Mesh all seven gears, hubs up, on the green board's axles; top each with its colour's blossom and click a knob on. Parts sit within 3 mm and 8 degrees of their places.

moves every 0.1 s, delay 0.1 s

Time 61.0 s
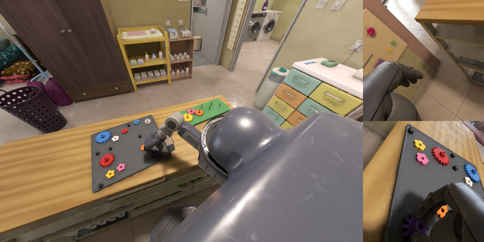C548 R463645322500600499401500487021t515528624i524563626m507565625r490540566l478539560e550626295 L374635196500600499598500482096t515512623i521394624m504394625r487393622l472396602e457634188 E450548

Rt500504501i500494500m500496501
Rt500504500i500494500m500495500
Rt500501499i500499499m500494499
Rt501506499i499498499m500498499
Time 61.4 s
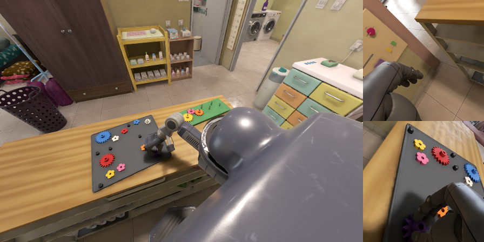C548 R463645322500600500401500487014t515530625i524557626m507561626r490540566l478539560e550626295 L374635196500600499598500482096t515512623i521394624m504394625r487393622l472396602e457634188 E450548

Rt501511497i499497498m499497498r500501498l501501498
Rt501515496i499495498m499497498r500500497
Rt501511497i499495499r500500497l501500497
Rm500495498r500500497l501500497
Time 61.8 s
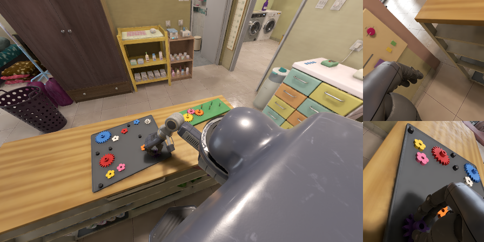C548 R463645322500600500401500487012t515532624i524557625m506561626r490540564l479540558e550626295 L374635196500600499598500482096t515512623i521394624m504394625r487393622l472396602e457634188 E450548

Rr500500497
Ri499494498r500500497l500500498
R501499499r500500497l500500498
R501493499m500494498l500500498
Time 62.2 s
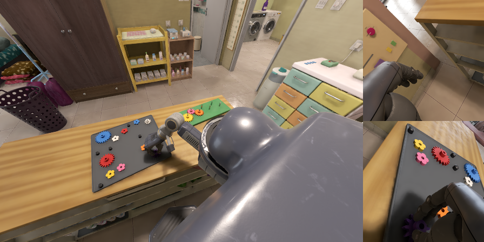C548 R463645322500600500401500486012t515532624i524557626m506561626r490540561l479539555e550626295 L374635196500600499598500482096t515512623i521394624m504394625r487393622l472396602e457634188 E450548

R501485500r500501497l500501498
R501472501t501511497l500501498
R501462502
R501463510500503500500r499501499l500501499
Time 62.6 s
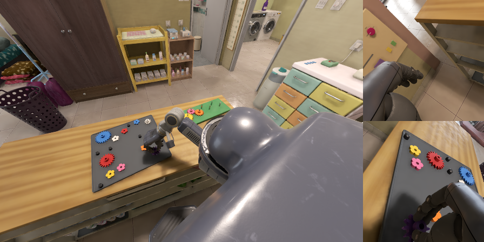C548 R464636322500600500401500487012t515532625i524557626m506561626r491541558l479540552e550624299 L374635196500600499598500482096t515512623i521394624m504394625r487393622l472396602e457634188 E450548

R503471520500508500500t501512497i498494498l500501499
R505484531500513500500m499493497r499501499
R507494538500516500500r500501499e504492510
R510499541500518500500r500502499e506494506
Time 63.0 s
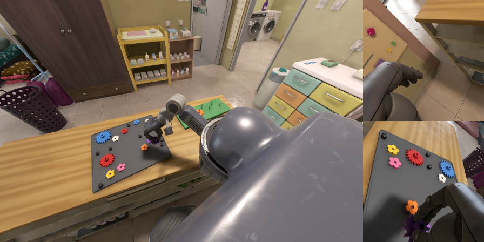C548 R465626333500600500400500501012t515532625i524557626m506560626r490542557l478541551e549618311 L374635196500600499598500482096t515512623i521394624m504394625r487393622l472396602e457634188 E450548

R512500541500519500500e505496503
R515500540501519500500e504497501
R517499539501518500500e504497501
R521499538500518500500e505497501
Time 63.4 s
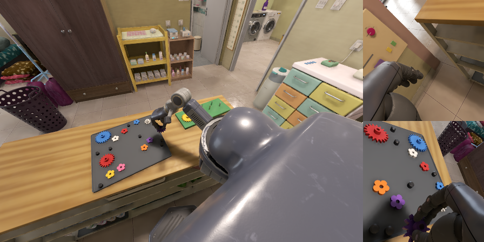C548 R470626351500600500404500529012t515532625i524557626m506560625r490543556l478541551e551616312 L374635196500600499598500482096t515512623i521394624m504394625r487393622l472396602e457634188 E450548

R523499538500518500500e505497501
R526500537501518500500e506497500
R528500536501518500500e506496500
R531499536501518500500
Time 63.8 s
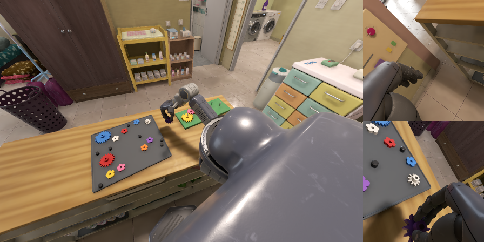C548 R481626368500600500416500554012t515532625i524557626m506560625r490543556l478541551e554615313 L374635196500600499598500482096t515512623i521394624m504394625r487393622l472396602e457634188 E450548

R534499535501518500500
R537499534500518499500
R539499533500518499500e508494502
R540499532501518500500e509493502
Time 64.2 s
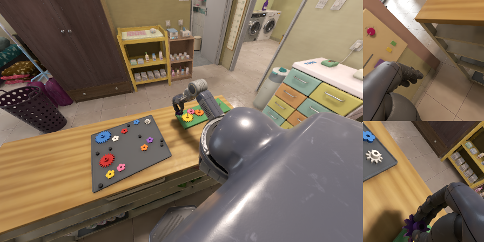C548 R496626384500600499433500574012t515532625i524557626m506560625r490543556l478541551e556613313 L374635196500600499598500482096t515512623i521394624m504394625r487393622l472396602e457634188 E450548

R542499531501517500500
R542499529500517500500
R542499528500518500500
R542499527501518500500
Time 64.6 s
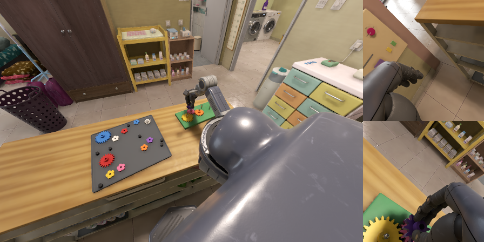C548 R514626398499600499455500589012t515532625i524557626m506560625r490543556l478541551e559610314 L374635196500600499598500482096t515512623i521394624m504394625r487393622l472396602e457634188 E450548

R541500527501517499500e507490505
R537503524501516499500
R532506520501515500500
R519510511500509500500
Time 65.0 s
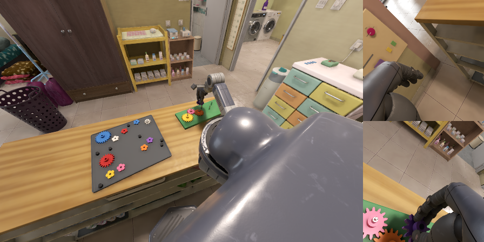C548 R531628409500600500479500598012t515532625i524557626m506560625r490543556l478541551e561607316 L374635196500600499598500482096t515512623i521394624m504394625r487393622l472396602e457634188 E450548

R507510504
R501506500
hold
R500500498501501500500t500513496m500494497
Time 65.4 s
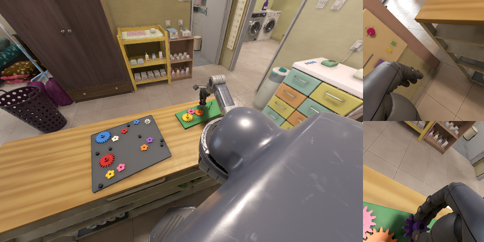C548 R535631412500600500484500599012t515532625i524557626m506560625r490543556l478541551e561607316 L374635196500600499598500482096t515512623i521394624m504394625r487393622l472396602e457634188 E450548

hold
hold
hold
hold
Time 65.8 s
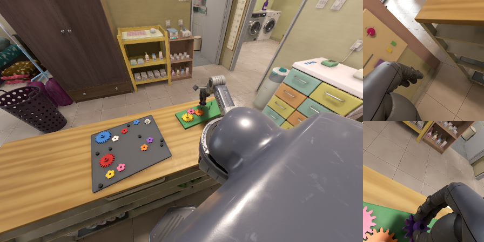C548 R535632412500600500485500599012t514532625i524557626m506561625r490543556l478541551e561607316 L374635196500600499598500482096t515512623i521394624m504394625r487393622l472396602e457634188 E450548

R499498498
hold
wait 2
R499500499
R497501499500501500500
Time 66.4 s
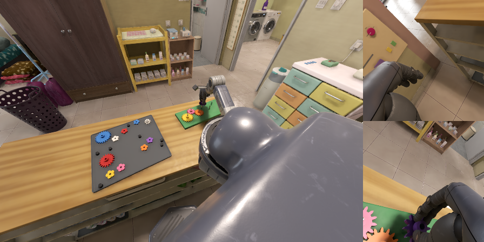C548 R534631411500600500485500599012t514532625i524557626m506561625r490543556l478541551e561607316 L374635196500600499598500482096t515512623i521394624m504394625r487393622l472396602e457634188 E450548

R497502499500502500500
R498503499
R499504499
R500504499
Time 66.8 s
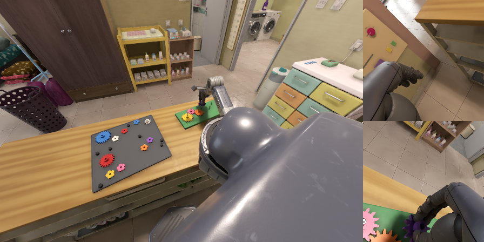C548 R533633411500600500487500599012t514532625i524557626m506561625r490543556l478541551e560608316 L374635196500600499598500482096t515512623i521394624m504394625r487393622l472396602e457634188 E450548

R500504499
R500504499
R500505498
R501505498
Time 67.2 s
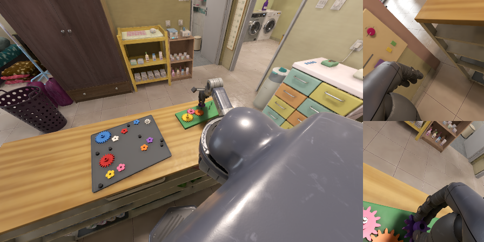C548 R533635412500600500487500599012t514532625i524557626m506561625r490543556l478541551e559609315 L374635196500600499598500482096t515512623i521394624m504394625r487393622l472396602e457634188 E450548

R501506498t502512497i499493498m500494498
R500499499500500500500
R500497500
hold
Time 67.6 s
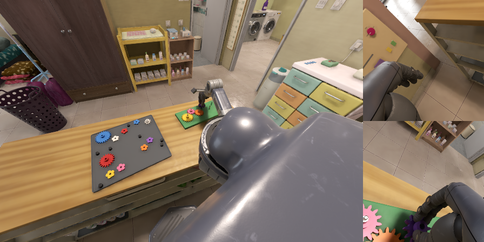C548 R533636412500600501487499599011t514532625i524556626m506561625r490543556l478541551e559610315 L374635196500600499598500482096t515512623i521394624m504394625r487393622l472396602e457634188 E450548

hold
hold
hold
hold
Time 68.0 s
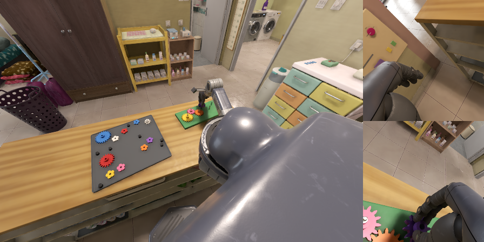C548 R533636412500600501487499599011t514532625i524556626m506561625r490543556l478541551e559609315 L374635196500600499598500482096t515512623i521394624m504394625r487393622l472396602e457634188 E450548

R501501498499500500500
R501503498
R500504499
R500504499
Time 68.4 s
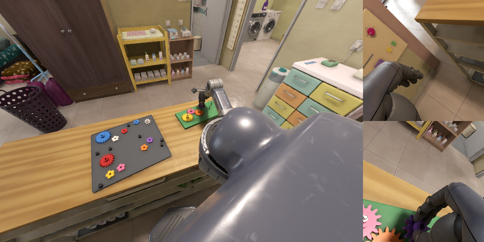C548 R533637411500600500487500599011t514532625i524556626m506561625r490543556l478541551e559609315 L374635196500600499598500482096t515512623i521394624m504394625r487393622l472396602e457634188 E450548

R500504498
R500504498
R500504499
R500505499
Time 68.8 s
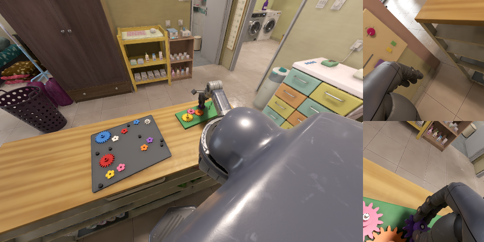C548 R533639411500600500487500599011t514532625i524556626m506561625r490543556l478541551e558610314 L374635196500600499598500482096t515512623i521394624m504394625r487393622l472396602e457634188 E450548

R500505499
R499504499
R499504499
R500504498t503512496i498494497
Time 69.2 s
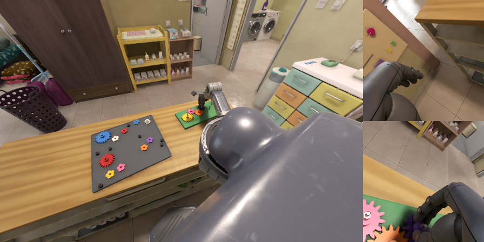C548 R533641412500600500487500599011t514532625i524555626m506561625r490543556l478541551e558611314 L374635196500600499598500482096t515512623i521394624m504394625r487393622l472396602e457634188 E450548

R500504498
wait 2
R500499499t503511497i499495498
Rt501505499i500498499m500497499
R500498499t500499500i500501500m500501500
Rt500498500i500502500m500502500
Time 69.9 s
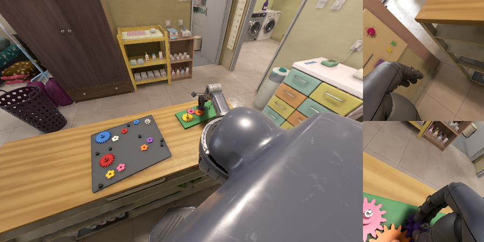C548 R533643411500600500487500599011t514532624i524556625m506561625r490543556l478541551e557612313 L374635196500600499598500482096t515512623i521394624m504394625r487393622l472396602e457634188 E450548

Rt500497500i500503500m500503500
Rt500496500i500504500m500504500
Ri500507500m500504500r500499502l500499502
Rt501498500i500507500m500502500r500500504l500499503
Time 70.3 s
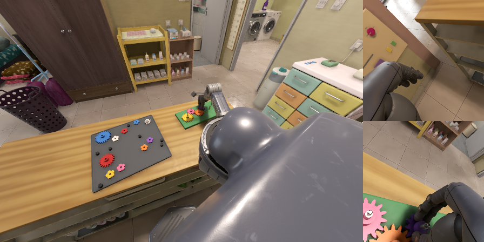C548 R533643411500600500487500599018t514529625i524559625m506564626r490543556l478541551e558612313 L374635196500600499598500482096t515512623i521394624m504394625r487393622l472396602e457634188 E450548

Rt501500500r500499504l501497504
Rr500498506l501499505
Rr500498505l500500503
Rr500500503l500500503
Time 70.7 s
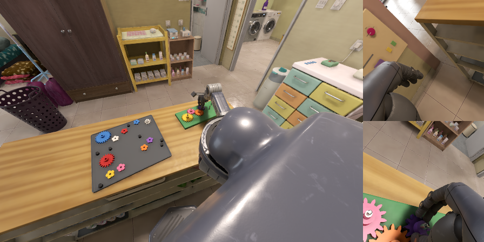C548 R533643411500600500487500599024t515527625i524566625m506566626r490542561l479539556e558612313 L374635196500600499598500482096t515512623i521394624m504394625r487393622l472396602e457634188 E450548

Rr500500502
Rr500500502
R501496499t500495500i500505501m500505500l501500501
R500490499
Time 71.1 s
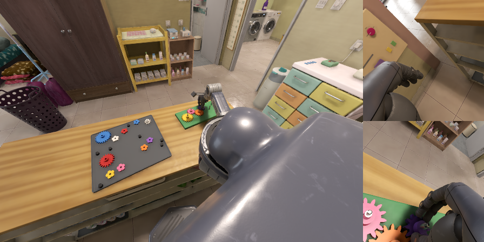C548 R533643411500600500487500599024t515527625i524566625m506566626r490541565l478539559e558612313 L374635196500600499598500482096t515512623i521394624m504394625r487393622l472396602e457634188 E450548

R499479498i500504500
R496466497
R487464491500498500500e505490507
R472472481500496500500e502496503
